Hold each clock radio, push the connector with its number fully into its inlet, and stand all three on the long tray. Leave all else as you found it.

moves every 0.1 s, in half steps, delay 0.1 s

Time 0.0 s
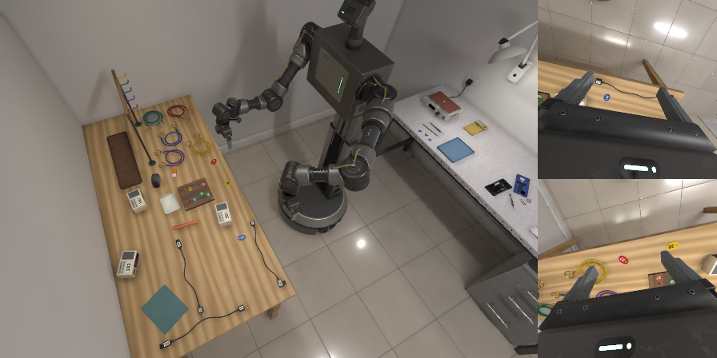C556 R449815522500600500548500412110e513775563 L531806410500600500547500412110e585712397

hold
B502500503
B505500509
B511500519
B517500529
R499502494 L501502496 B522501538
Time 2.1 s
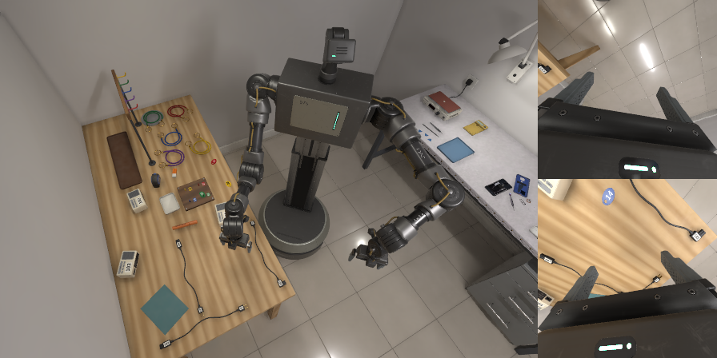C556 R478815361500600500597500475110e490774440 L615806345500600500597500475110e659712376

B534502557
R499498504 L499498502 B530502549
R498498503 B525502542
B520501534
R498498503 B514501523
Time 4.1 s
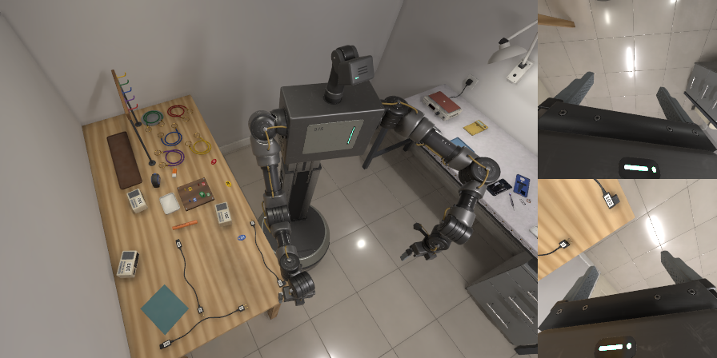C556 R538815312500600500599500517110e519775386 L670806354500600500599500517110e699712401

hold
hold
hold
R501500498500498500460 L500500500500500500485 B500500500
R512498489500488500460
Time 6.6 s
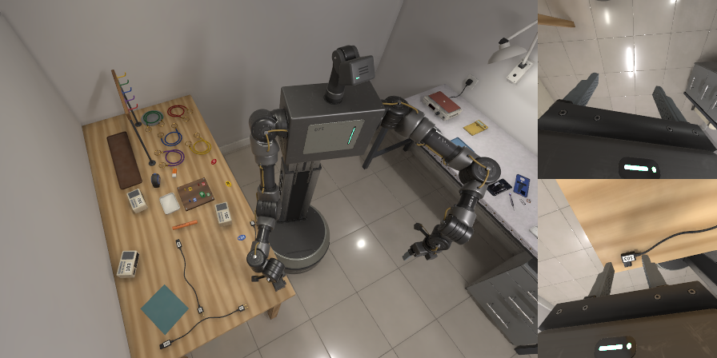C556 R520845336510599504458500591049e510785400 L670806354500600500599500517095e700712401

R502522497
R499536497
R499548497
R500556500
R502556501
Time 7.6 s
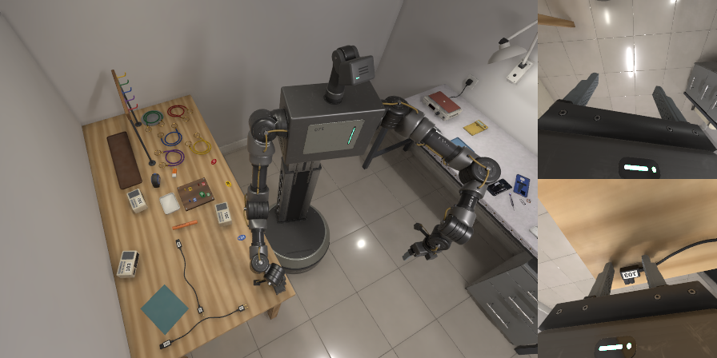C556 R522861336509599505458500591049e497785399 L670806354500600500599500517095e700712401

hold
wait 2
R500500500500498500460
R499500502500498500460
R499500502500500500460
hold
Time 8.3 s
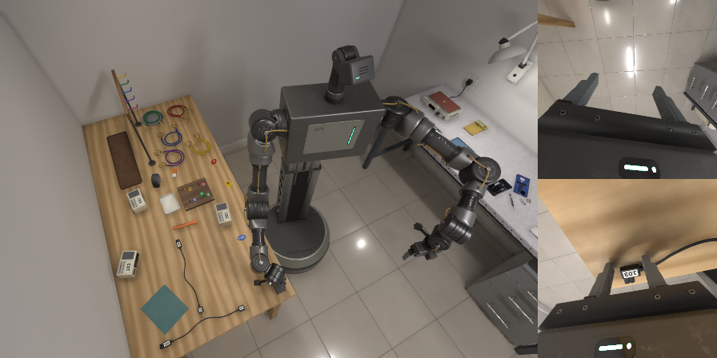C556 R522862336509599504457500590048e497785399 L670806354500600500599500517095e700712401

R500500500500500500466
hold
R500492500 L500490500500502500500
R500476500e515506510 L496474499500506500500
R503458499 L493452500500510500500e502464497
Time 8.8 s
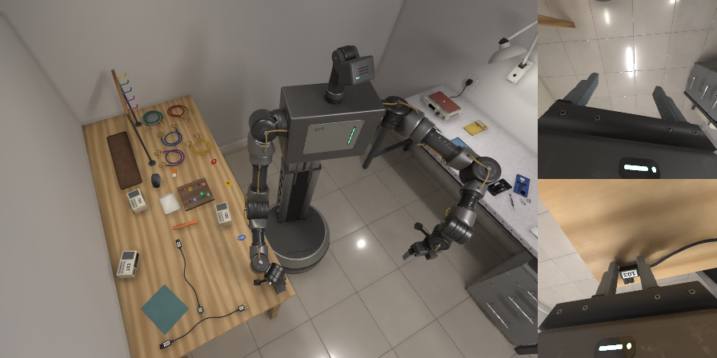C556 R522860336509599504458500591033e497785399 L670805354500600500599500516095e700712401

R502446501 L490434501500516500500e502442497
R501436498496500499500 L487414501500520500500e501414496
R499428494489502502500e564506523 L484400502500522500500e493400496
R498424492482502502500e569508534 L483392501500524500500e488396499
R498426492474502502500e559512542 L483390501502526501500e486402503
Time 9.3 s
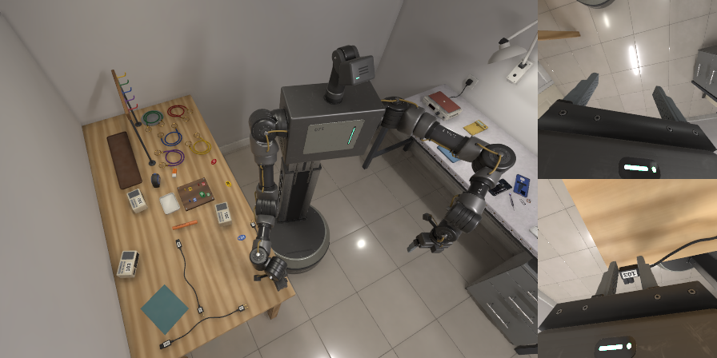C556 R523844335509600498458506591033e509787403 L667783354500600499600500499095e700694401

R499426490468502501500e537512546 L478390500502526501500e479406506
R500422486460502499500e516514552 L471392500501524498500e475408505
R501418481453500498500e494518556 L461414501501524498500e472430498
R499418480453498495500e472522553 L447450501502522501500
R502414479452496492500e458518544 L448488499502516501500
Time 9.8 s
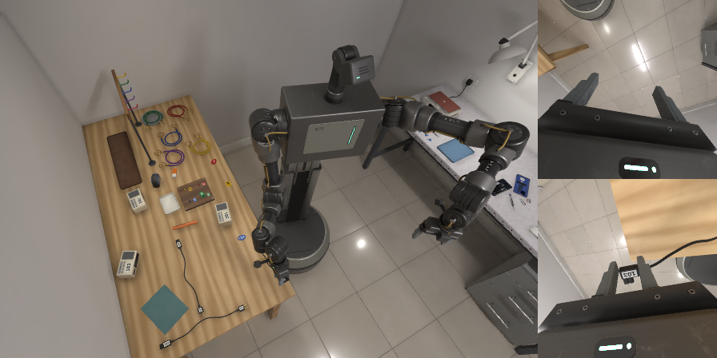C556 R522823332509593464459536584033e517790416 L659757355500600500597500476095e694670402

R504408479451494491500e432516537 L462518496500512500500
R507400478452492489500e417516527 L478524497500508500500
R509392479452488489500e417508519 L491514499500504500500
R508388481455486489500e439502505
R507384483458484487500e453496483
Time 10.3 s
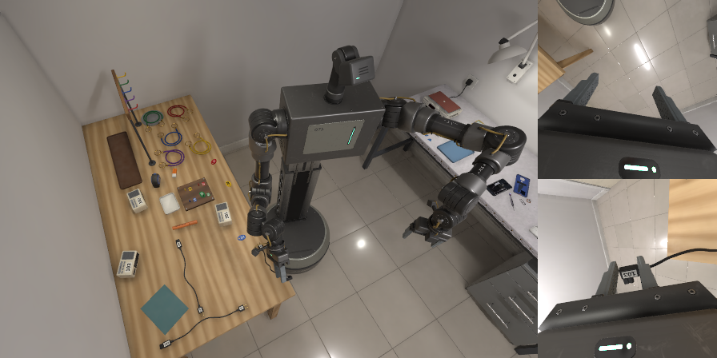C556 R523797326519569430459571558033e501794425 L652760354500600500595500468095e690670398

R507386483464484488500e444486458
R507394483471484493500e401472439
R506404484479486496500e367452426
R504410486485486497500e361432417
R503416488489488498500e369410408
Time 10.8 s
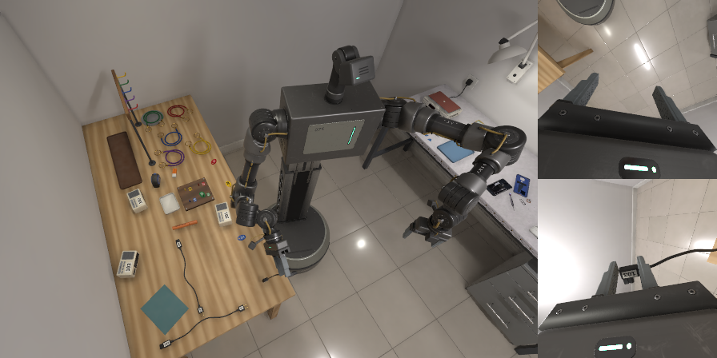C556 R524769322532546417459586531033e480788413 L652760354500600500595500468095e690670398

R502418489494490498500e377390399
R502424489496492499500e392374402
R503432488499494502500e412366408 L502500501
R501440488e438370420
R498444489e459380435
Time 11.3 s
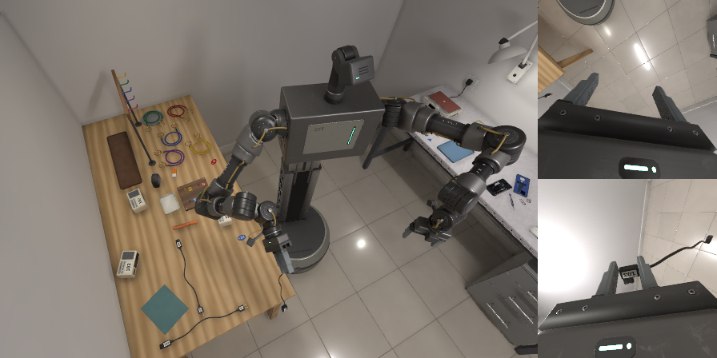C556 R525748319538541417457587523033e451760388 L652760354500600500595500468095e690670398

R498450489504500501500e476394443
R498452489504502501500e487402451
R498454489506502502500e494406455
R498454489506502502500e496406463
R501454488506504502500e496400466
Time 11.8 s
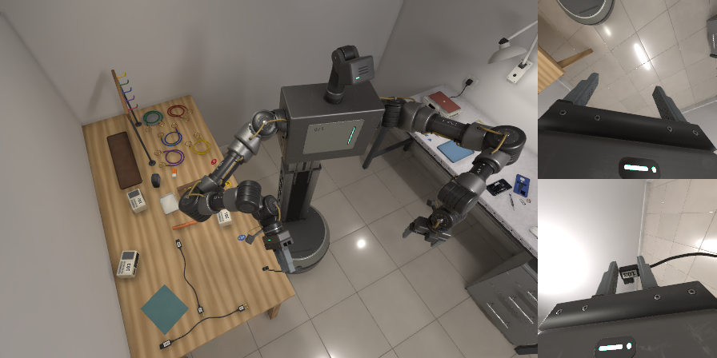C556 R525735316537544418457586527033e444732374 L652760354500600500595500468095e690670398

R499454487506506502500e499394473
R499454487507506500500e498396482
R499452487508508498500e503400485
R497450486508508498500e506404487
R498450484510510499500e512406493
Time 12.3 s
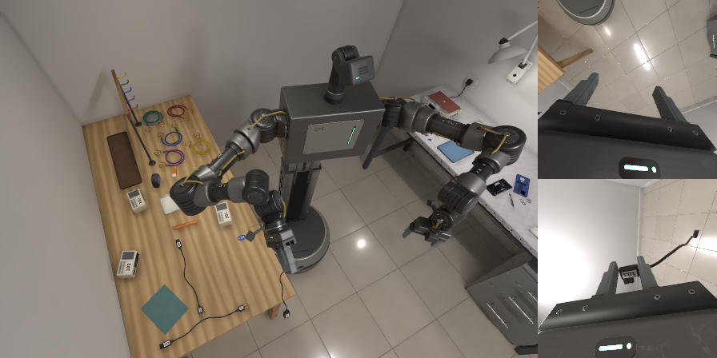C556 R524723312532549419459584535033e444705367 L652760354500600500595500468095e690670398

R498452484510510499500e515416496
R498454484508510498500e517424499
R499460487508510498500e514438500
R498470492507508497500e513454502
R499480494504506498500e509470501
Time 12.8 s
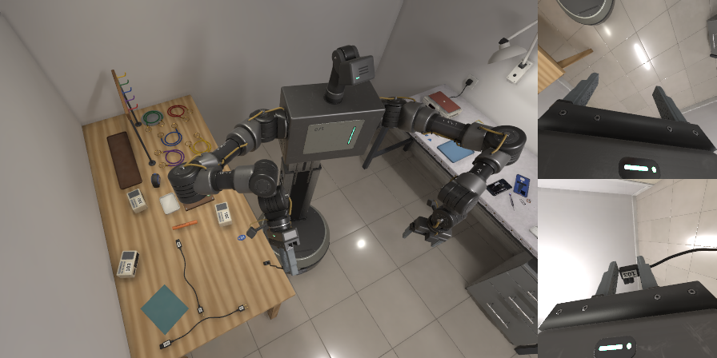C556 R524711308525555420464582545033e447683366 L652760354500600500595500468095e690670398

hold
hold
hold
hold
hold
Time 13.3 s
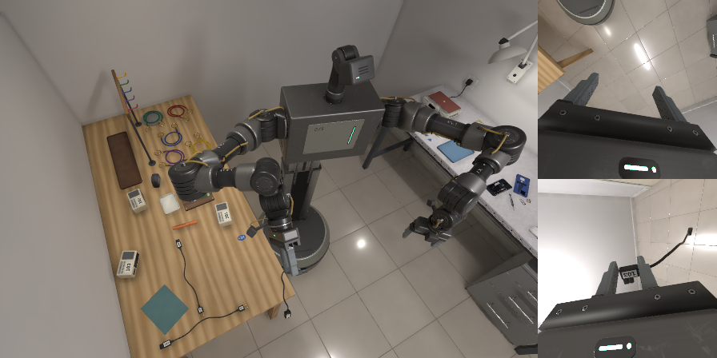C556 R524709308524556421466581547033e449680367 L652760354500600500595500468095e690670397

hold
R500504500e500504500 L500504500e500506500
R500514500e500514500 L500514500e500516500
R500526500e500528500 L500528500e500528500
R500538500e500538500 L500540500e500538500
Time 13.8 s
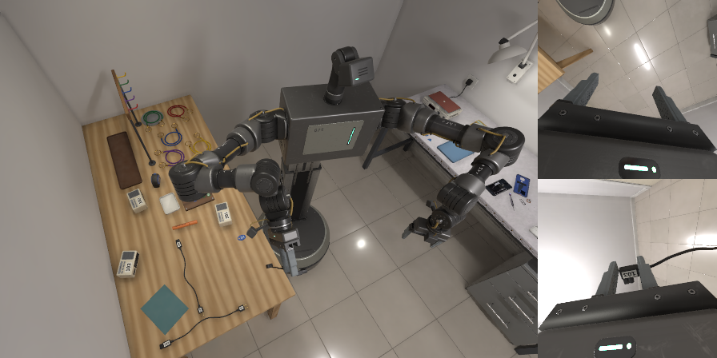C556 R524712308524556421466581547033e449681367 L652762354500600500595500468095e690672397

R500548500e500546500 L500548500e501546498
R500550500e498546499 L500550500e501548498
R500544500e500542500 L502544501e500542500
R500542500e500542500 L500540500e500540500
R499538502e500540500 L499536502e500538500
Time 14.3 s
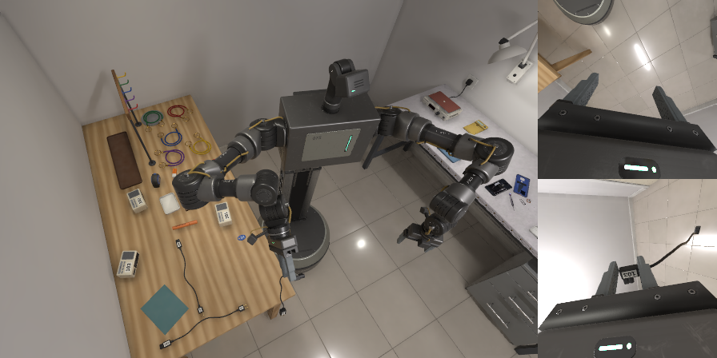C556 R524724308524556421466581547033e448693367 L652774354500600500595500468095e690683397

R499534502e500536500 L499536502e500538500
R502538501e500536500 L500538500e500538500
R502538501e503538499 L500538500e500538500
R500536500e500538500 L500538500e500538500
R500534500e500536500 L500536500e500536500
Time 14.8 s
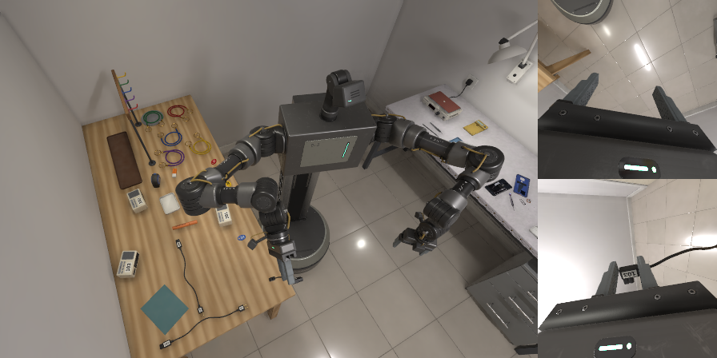C556 R524734308524556421466581547033e448703366 L652785354500600500595500468095e690694397

R500536500e500536500 L502536501e500536500
R500536500e500536500 L500534500e499536502
R500540500e500540500 L500538500e500540500
R499538502e500540500 L500540500e500540500
R499536502e500538500 L500538500e501538503
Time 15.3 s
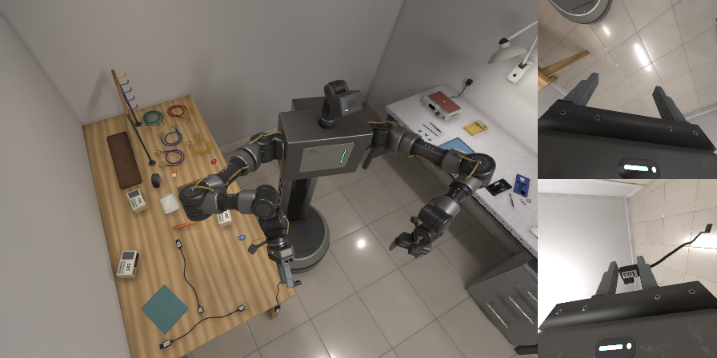C556 R524745308524556421466581547033e448713366 L652795354500600500595500468095e690704397

R500526500e502532501 L499528502e499532504
R500516500e503520499 L501516503e499520504
hold
hold
hold
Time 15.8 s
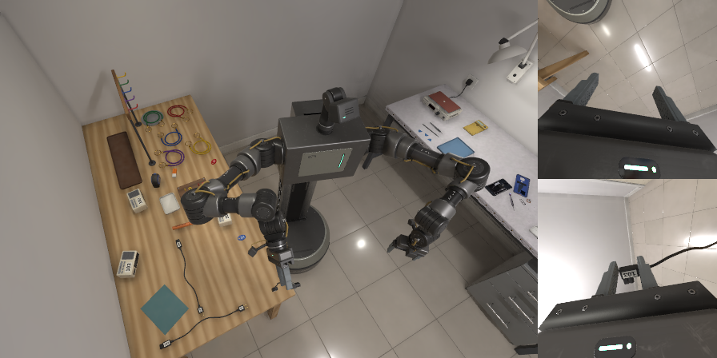C556 R524749308524556421466582547033e449720367 L652800354500600500595500468095e690710398

hold
hold
hold
B498500496
B493500488
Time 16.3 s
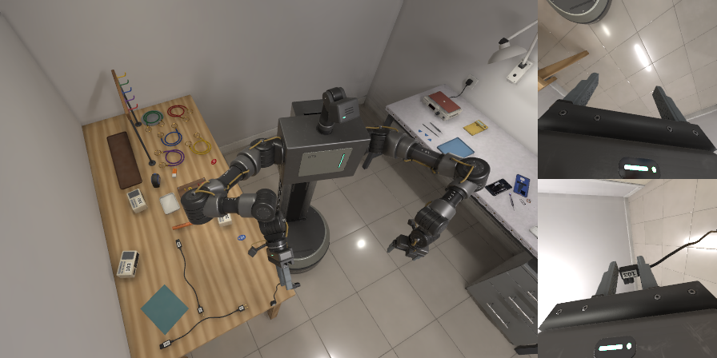C556 R524750308524556421466581547033e448720367 L652800354500600500595500468095e690710398

B488500479
R496498507 L495496504 B483500471
B479501463
R497498505 L496498502 B475501455
B471501450
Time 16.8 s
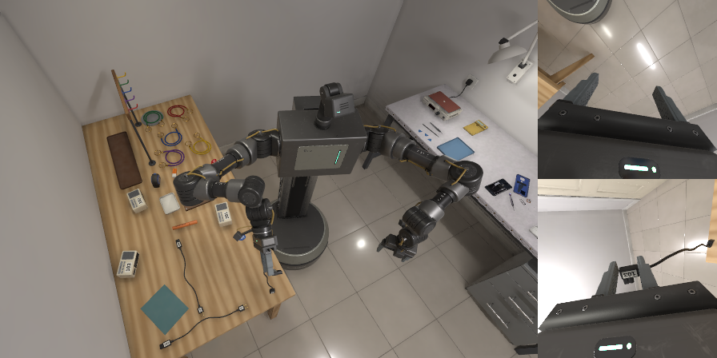C556 R506750321516556418471581550033e439720384 L638800354500600500591500458095e682710394

R499500502 L500500500 B467502444
B463502436
R498496506 L498498503 B460502432
B457503427
B456503423
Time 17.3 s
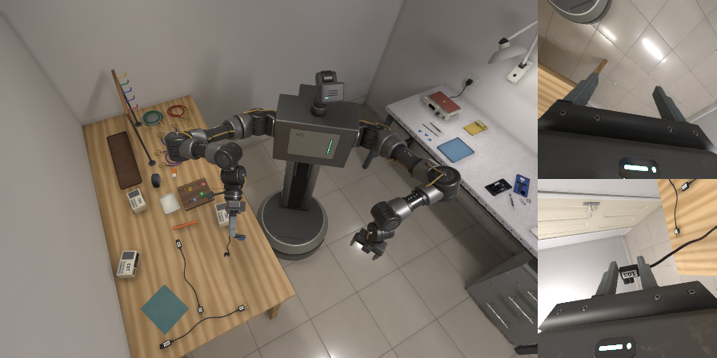C556 R472750358497556417483581555033e422720432 L608800359500600500579500439095e661710388

B454504420
R501500503 B453504419
B452504418
B453504420
B453504419
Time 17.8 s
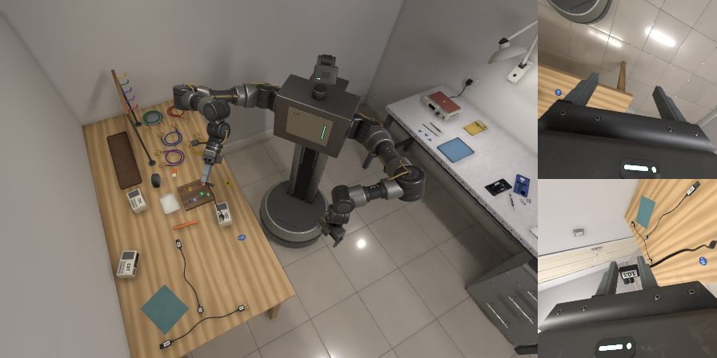C556 R440750416472556422501582558033e416720502 L571800376500600500557500418095e631710387

B453504420
R503498499 B455504423
B457503426
B459503431
B461503434
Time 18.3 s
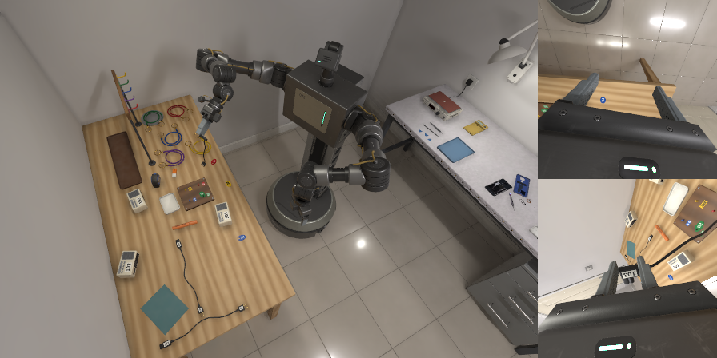C556 R430750479450556433518582555033e431720569 L542800403500600500530500405095e602710396

B465503439
R501500496 B468502446
L501500498 B473502454
B477502460
B481501468
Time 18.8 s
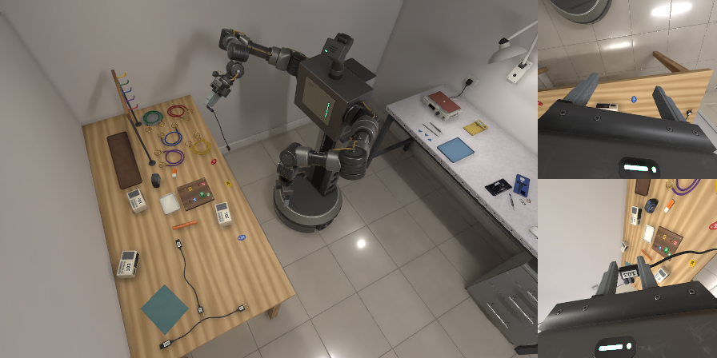C556 R433750525437556446529582550033e455720614 L527800426500600500509500400095e584710407

B485501476
R501500496 B490501482
R501500496 L502500497 B495501490
B502501495
B509501493
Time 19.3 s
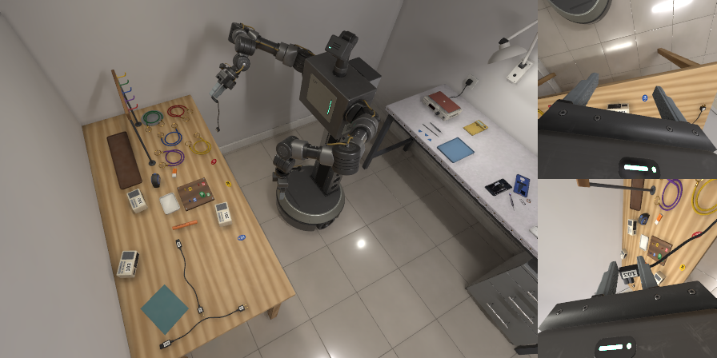C556 R437749538434556450532582548033e466720629 L525800434500600500503500400095e578710412

B518501486
B526500479
L493502500 B534500472
L493502503 B542499468
B549499465
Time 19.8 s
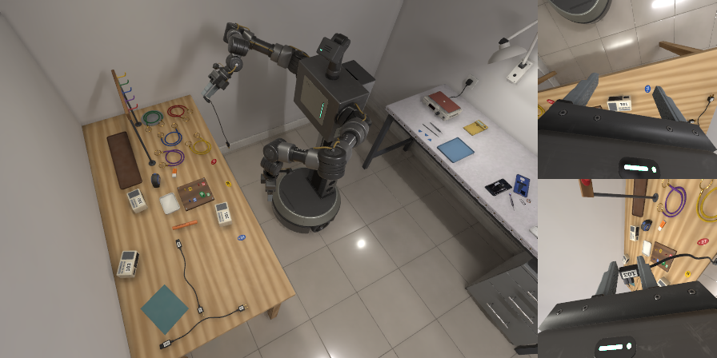C556 R425749539432556453534582547033e460720628 L508800431500600500498500400095e564710408

R496502499 B555498462
B560497459
L497500501 B565497457
B568497457
B570496456
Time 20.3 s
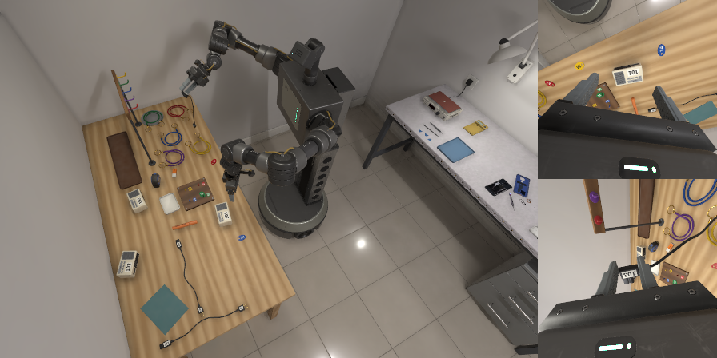C556 R396750548426556462540582542033e443720632 L464800430500600500485500401095e519710401

B571496455
B571496458
B569496460
B568496461
R503498502 B565496464
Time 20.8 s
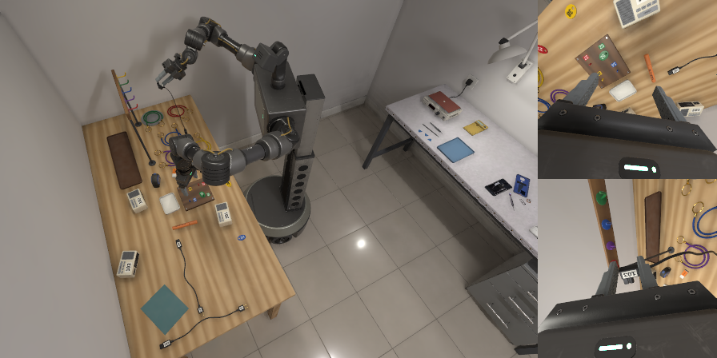C556 R363750565421556475546581535033e423720640 L411800437500600500469500405095e461710400

B561497468
B554497472
B548498475
B541498479
R506496499 L506498499 B534498484
